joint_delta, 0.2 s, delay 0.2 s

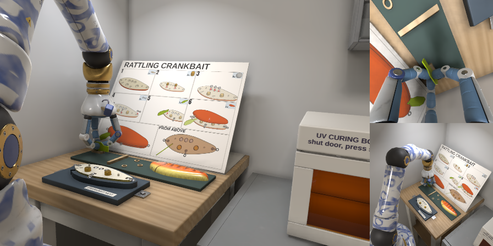R joints 6 34 -8 89 5 58 -93, 556 -103 21, -1 0 -100, 22 98 0, 2, tips 0 -9 132, 9 5 133, -7 3 132. Torso joints 449. Camera -202 -135 229, 95 -26 -18, -26 -97 4

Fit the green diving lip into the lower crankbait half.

R500488500498498514501498t500502499i495497497m504499498
